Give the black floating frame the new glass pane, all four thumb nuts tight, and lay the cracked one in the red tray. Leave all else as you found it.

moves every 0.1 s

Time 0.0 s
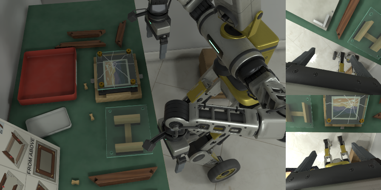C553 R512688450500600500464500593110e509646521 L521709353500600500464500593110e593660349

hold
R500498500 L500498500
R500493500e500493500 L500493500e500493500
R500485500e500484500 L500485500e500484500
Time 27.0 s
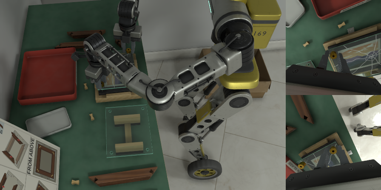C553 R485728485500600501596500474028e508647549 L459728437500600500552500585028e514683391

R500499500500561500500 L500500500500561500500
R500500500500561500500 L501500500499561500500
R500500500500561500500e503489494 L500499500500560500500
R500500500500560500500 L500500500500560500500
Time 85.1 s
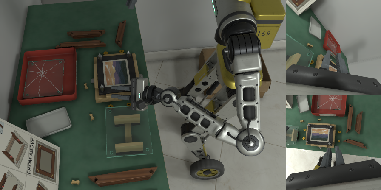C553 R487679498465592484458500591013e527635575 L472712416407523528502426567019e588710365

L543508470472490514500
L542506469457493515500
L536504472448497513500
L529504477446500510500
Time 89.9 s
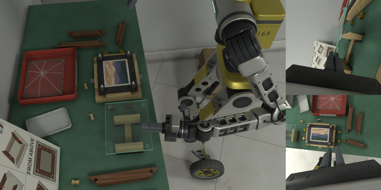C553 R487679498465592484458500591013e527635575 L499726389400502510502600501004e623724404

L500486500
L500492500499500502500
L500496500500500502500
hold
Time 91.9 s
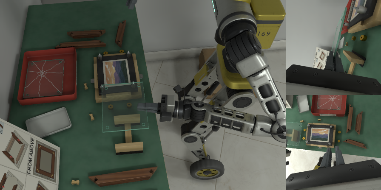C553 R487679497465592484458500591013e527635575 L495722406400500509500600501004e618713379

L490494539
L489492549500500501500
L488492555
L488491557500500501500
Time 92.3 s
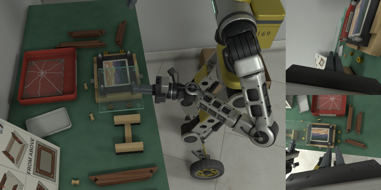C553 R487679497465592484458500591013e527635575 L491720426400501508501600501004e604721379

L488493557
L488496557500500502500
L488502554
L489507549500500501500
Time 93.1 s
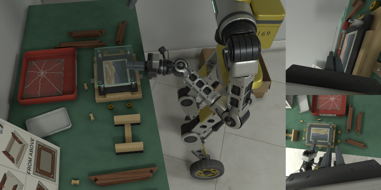C553 R487679497465592484458500591013e527635575 L484724460400500507500600500004e590738408

Le501500500
L500500499
hold
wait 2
L501499500500499501500
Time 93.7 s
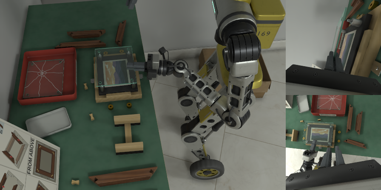C553 R487679498465592484458500591013e527635575 L484725460400500507500600500004e590738408

hold
L502499501500499501500e498500500
L502500501500498501500e496500498
L501502500
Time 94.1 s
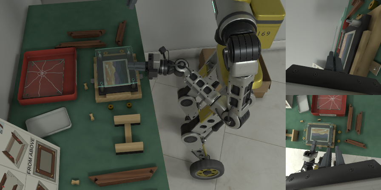C553 R487679498465592484458500591013e527635575 L485725461400500505500600500004e590738408

L500504500
L500505500
L500506500
L500506500
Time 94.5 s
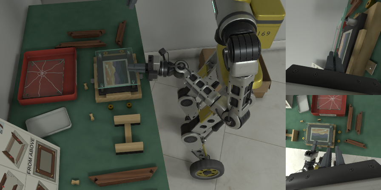C553 R487679498465592484458500591013e527635575 L485728461400500505500600500004e590738408

L500506500
L500504500
L500502500
hold
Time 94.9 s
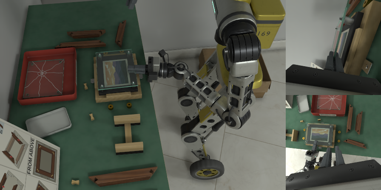C553 R487679498465592484458500591013e527635575 L485730461400500505500600500004e591738408

hold
L500499500
hold
hold
L500499500500500500510
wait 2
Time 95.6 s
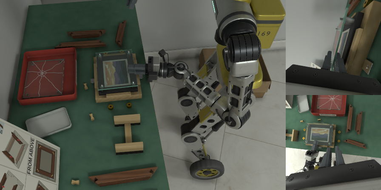C553 R487679498465592484458500591013e527635575 L485729461400500505500600500014e591738408

hold
Le495499494
Le485497485
Le478496480
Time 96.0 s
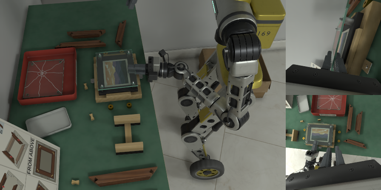C553 R487679498465592484458500591013e527635575 L485730461400500505500600500014e588738405

L500500500e476495479
L502500500e480495483
R499501500500501500500 L505500500e491496490
R498502501500504499500 L511500500
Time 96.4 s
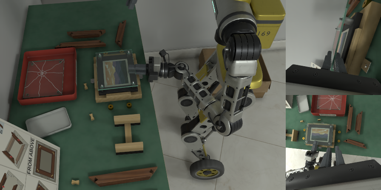C553 R487679498465592484458500591013e527635575 L485730460400500505500600500014e580736398

R495506502501508498500 L520500499
R492510504501513497521 L526500497500503501500
R488515506501520495500 L524497494498508503500
R485519507501525493500 L520493493495517504500e510475455
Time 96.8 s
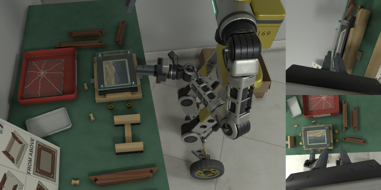C553 R485683499466593490472500596034e525636572 L494729460400499508499600500014e586733391

R482522508501529492500 L520489493491530503500e512459439
R482523508501531492500 L525486496486540503500e513445434
R483523507499531492500 L533486502480544502500e504436439
R483523507498531493500 L534490506474544503500e487433449
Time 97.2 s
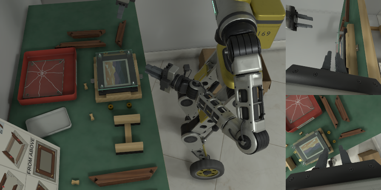C553 R476693502478597504521500598034e520638565 L506724457419502559489598482014e590711366

R482524507497531493500 L526494506468539509500e476442463
R481523506497531493500 L513497503465533519500e474460478
R482523506496531493500 L495494503467526530500e477486493
R483524505495531494500 L482491504468522537500
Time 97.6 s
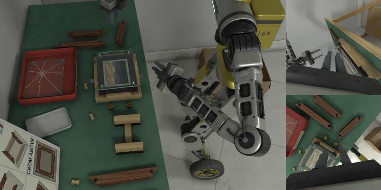C553 R469703505491599507563500578034e515644560 L512722459452523585450573453014e580694355

R484525505494529495500 L481484508469523537500
R485524504495524497500 L487482505467523530500
R489523503496518498500 L494489491464519517500
R493521501497512499500 L497496477462513505520
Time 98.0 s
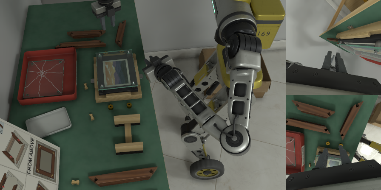C553 R463714507499600502586500550034e513651558 L506715459466546582413519454014e568695357

R496517501498507499500 L492498466464508497500
R498513501 L483497464467506493500
R499508500 L473495469469508490500
R499504499 L467497474468508488500
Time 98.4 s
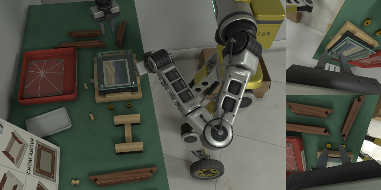C553 R462719507500600500590500545034e512654558 L501714447476579557409503458034e551692362

L465508472465504484500
L470517470464498484500e446482537
L481516474471495488500e466479523
R501500500 L490511481481494494500e483481510
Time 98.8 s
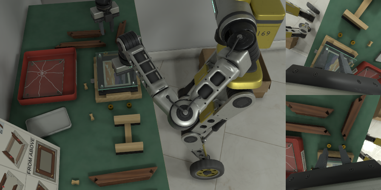C553 R461720507500600500589500545034e512654558 L486718434498600509409502458034e529686375

L497507490491496498500e493488503
L500503497497499499500e498494500
Le499497500
hold
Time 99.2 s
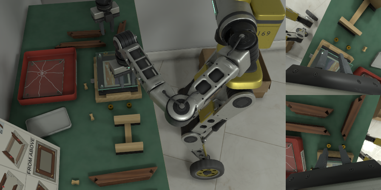C553 R462720507500600500589500545034e512654558 L485719431500600500410500456034e528683376

L500501501
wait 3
L500501500
hold
hold
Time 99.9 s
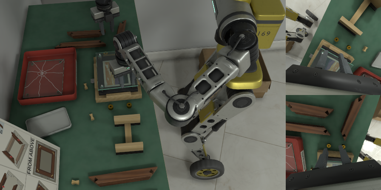C553 R461720507500600500589500545034e512654558 L485720431500600500410500456034e528683376

hold
B502500506
B504500519
B506500528
B506500525
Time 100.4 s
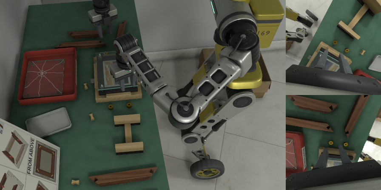C553 R459720501500600500587500549034e507654554 L486720426500600500413500451034e531683373

hold
hold
hold
hold
